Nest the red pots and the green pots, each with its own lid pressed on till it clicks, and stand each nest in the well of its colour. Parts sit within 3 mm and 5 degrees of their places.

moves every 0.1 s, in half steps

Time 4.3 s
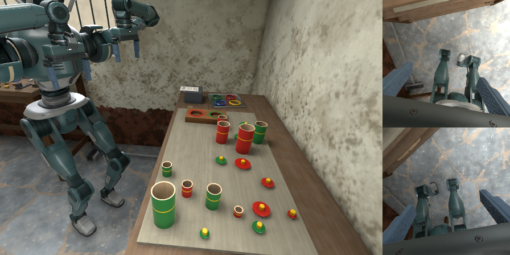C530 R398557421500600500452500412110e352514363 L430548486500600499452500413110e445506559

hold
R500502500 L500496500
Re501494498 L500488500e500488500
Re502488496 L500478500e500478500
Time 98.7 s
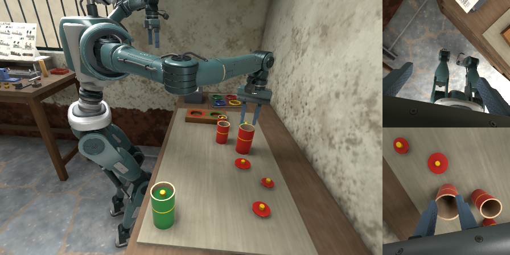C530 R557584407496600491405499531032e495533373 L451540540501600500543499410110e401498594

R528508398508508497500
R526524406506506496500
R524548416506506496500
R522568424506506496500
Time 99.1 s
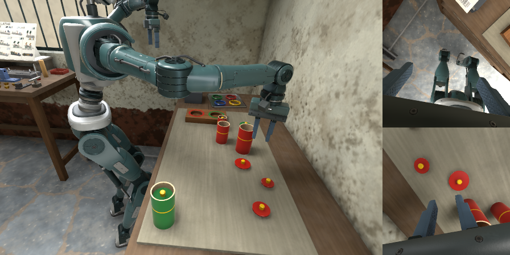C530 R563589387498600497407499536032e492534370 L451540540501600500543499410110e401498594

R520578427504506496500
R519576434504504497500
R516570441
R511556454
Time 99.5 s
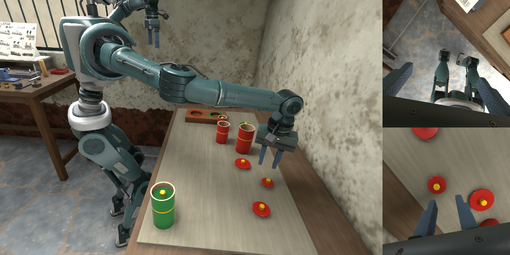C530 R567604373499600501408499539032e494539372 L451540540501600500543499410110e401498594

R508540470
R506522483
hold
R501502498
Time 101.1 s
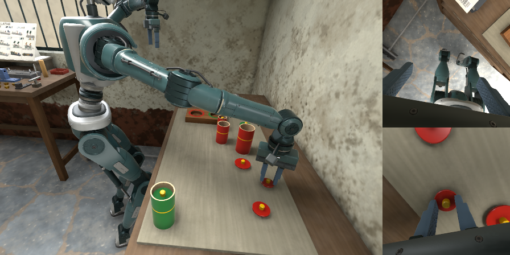C530 R569615369500600500408500539025e496543377 L451540540501600500543500410110e401498594

hold
hold
hold
hold
R500498500
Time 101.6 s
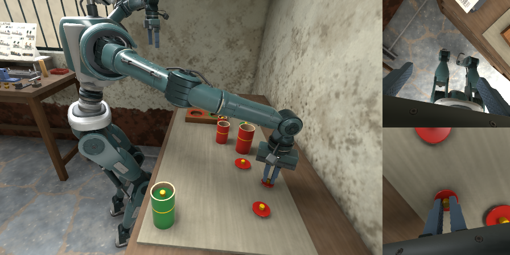C530 R569615369500600500408500539012e496543377 L451540540501600500543500410110e401498594

R499488502
R498474504
R496452513
R493436528
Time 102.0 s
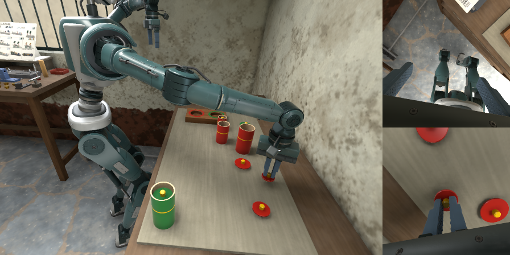C530 R568608371500600500408501538012e495540374 L451540540501600500543500410110e401498594

R489422546
R486414560
R482410567
R482414569
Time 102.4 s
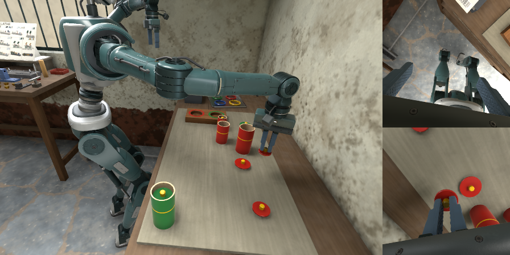C530 R565593382501600500408501538012e491534369 L451540540501600500543500410110e401498594

R482426569
R482442573
R478466585
R473484600
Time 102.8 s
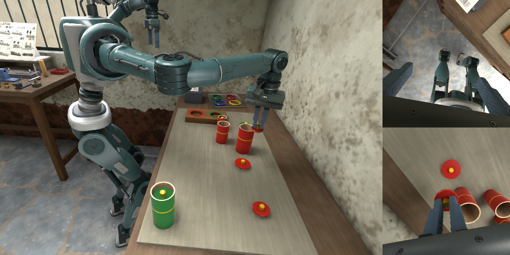C530 R560580400501600499408501538012e491532369 L451540540501600500543500410110e401498594

R469496608
R468500609
R471502608
R470504610e529496532
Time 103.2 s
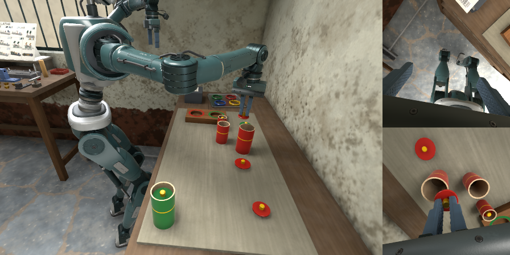C530 R553580422500600499408501538012e495532373 L451540540501600500543500410110e401498594

R468508609
R469512608
R471528604
R475542597
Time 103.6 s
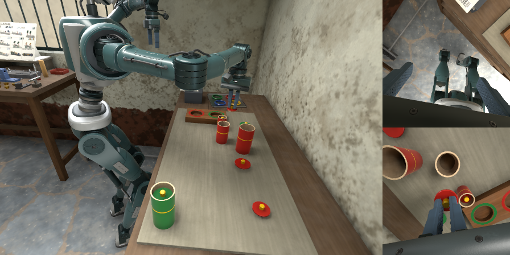C530 R546584444500600499408500538012e501533382 L451540540501600500543500410110e401498594

R477550582
R481548566
R487538545
R491526527
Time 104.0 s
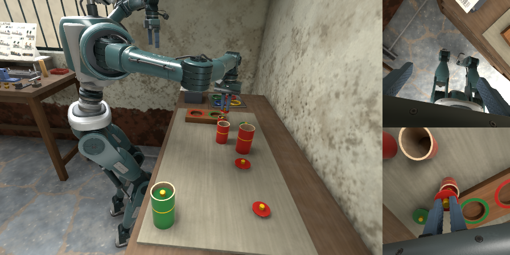C530 R542593456500600499408500538012e506537391 L451540540501600500543500410110e401498594

R496512513
R498504504
hold
hold
R499504497
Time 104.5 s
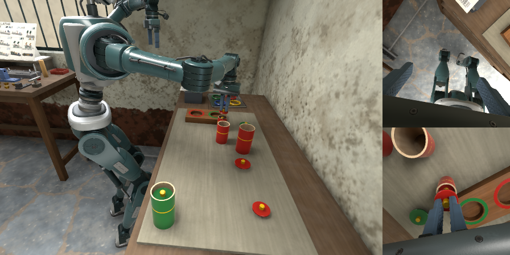C530 R542594457500600500408500538012e506537392 L451540540501600500543500410110e401498594

R496510494
R496516494
R499516497
R500514500
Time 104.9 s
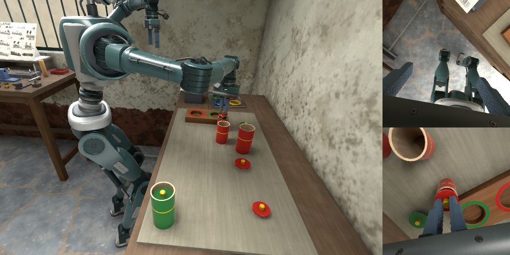C530 R541597456500600500408500538012e505538391 L451540540501600500543500410110e401498594

R500512500
R498510499
R500508500
R500508500
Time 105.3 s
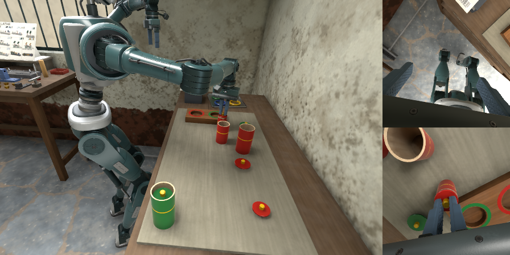C530 R541599456500600500408500538012e505539391 L451540540501600500543500410110e401498594

R500510500
R500512500
R500512500
R501516498
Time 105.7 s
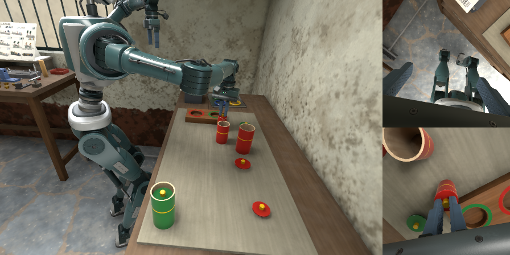C530 R541600456500600500408500538012e505540391 L451540540501600500543499410110e401498594

R499520497e500502500
R499522497
R499520497
hold
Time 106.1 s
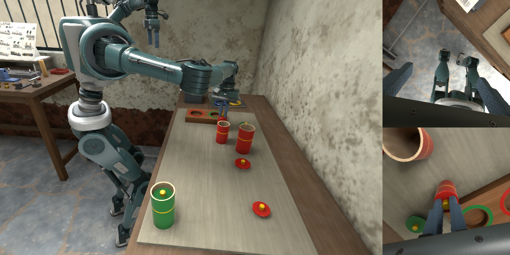C530 R541601457500600500408500538012e505540391 L451540540501600500543499410110e401498594

hold
R499504497
R499488497
R501462498
R501432498
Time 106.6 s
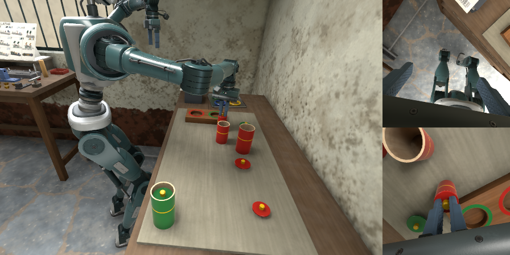C530 R541598456500600500408500538012e505539391 L451540540500600500543500410110e401498594

R498412490500504500500
R497402479500506500500
R496404467500508500500
R495418455500510500500
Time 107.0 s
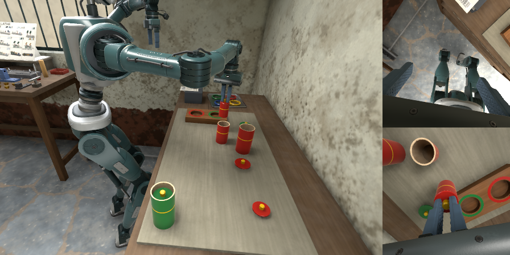C530 R541579452501600500409501542012e504532387 L451540540501600500543500410110e401498594

R493446443500516500500
R492470431500518500500
R490494426500518500500
R490508430500516500500
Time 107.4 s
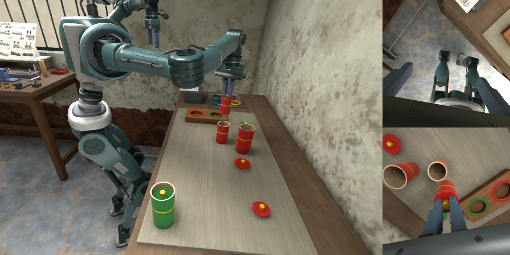C530 R539572439501600500415501552012e498530377 L451540540501600500543500410110e401498594

R493514447500510500500
R497512465500506500500
R499506484
R498502495
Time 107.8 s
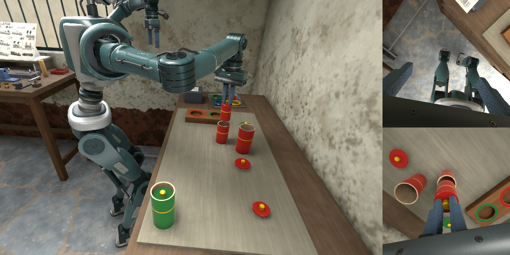C530 R538574430501600500418500557012e493531371 L451540540501600500543500410110e401498594

hold
hold
R500506500499500502500
R500512500
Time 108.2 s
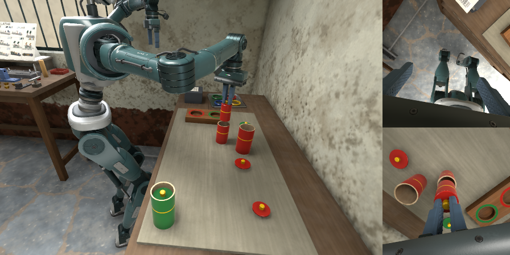C530 R538574430501600500418501557012e493531371 L451540540501600500543500410110e401498594

R497518501
R497518501
R500516500
R500512500
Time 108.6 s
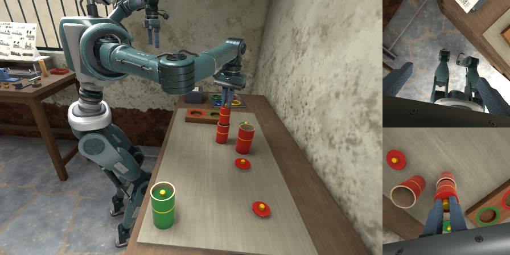C530 R538578430500600500418500557012e493532371 L451540540501600500543500410110e401498594

R500510500
R500508500
R500510500e501496498
R500512500e499494497
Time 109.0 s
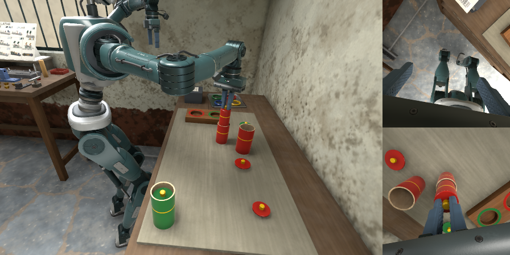C530 R538580430500600500418500557012e493532371 L451540540501600500543500410110e401498594

R500516500
R500522500
R498534499
R500544500
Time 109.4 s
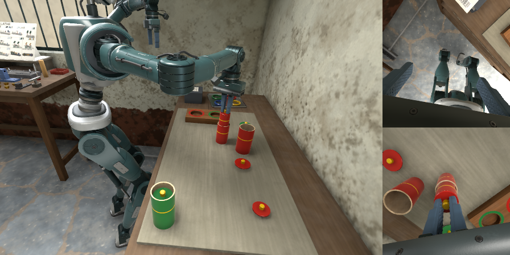C530 R538585430500600500418500557012e493532371 L451540540501600500543500410110e401498594

R500554500
R501558498
R498550499
R500536500
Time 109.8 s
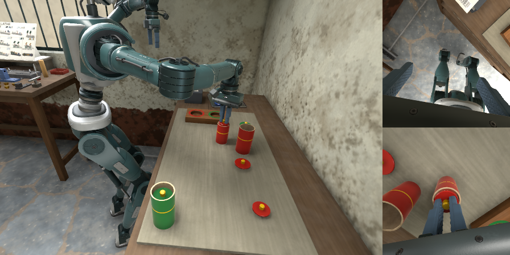C530 R538596430500600500418500557012e493535371 L451540540501600500543500410110e401498594

R500522500
R500516500
R500512500
R500510500
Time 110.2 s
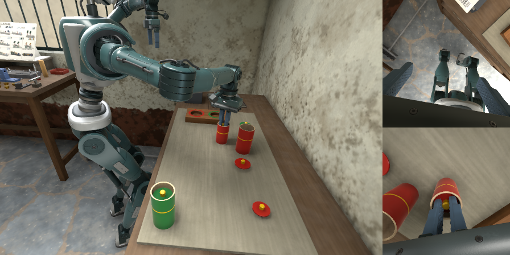C530 R538600430500600500418500557012e493536371 L451540540501600500543500410110e401498594

hold
hold
R500502500500500500510
R500502500500500500504
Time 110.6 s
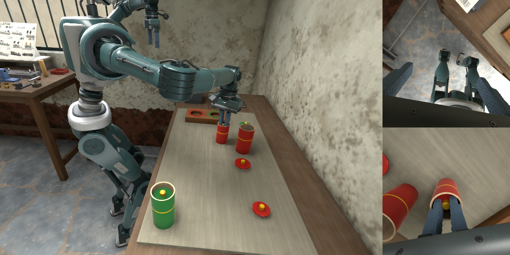C530 R538600430500600500418500557018e493536371 L451540540501600500543500410110e401498594

R500500500
R500490500
R500476500
R501456498
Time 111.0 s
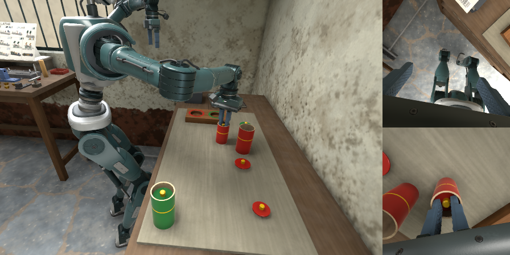C530 R538598430500600500418500557016e493536371 L451540540501600500543500410110e401498594

R502440492
R505438471499502502500
R510448449499504502516
R513466424500506500500
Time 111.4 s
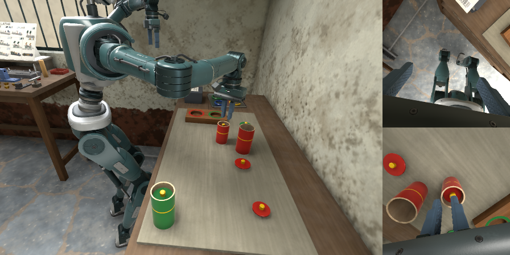C530 R539587425500600500419500558021e490533368 L451540540501600500543499410110e401498594

R516480405500506500500
R516492394500508500500
R518498395500508500500
R518504395500508500500
